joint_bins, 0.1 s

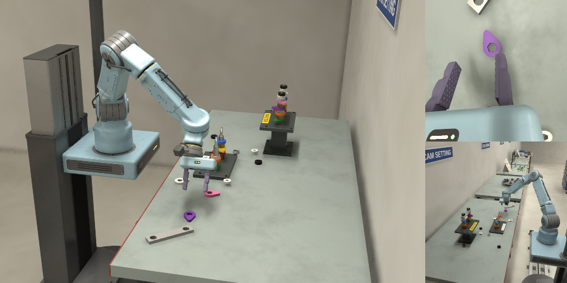R joints 66 44 40 104 -102 62 -83, 459 -431 89, 1 -59 -81, -100 -2 1, 50. Torso joints 511. Base. Camera 790 -1773 783, -17 91 -37, 98 20 2

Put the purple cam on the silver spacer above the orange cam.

131 130 127 130 123 119 126 176 128 128 128 128
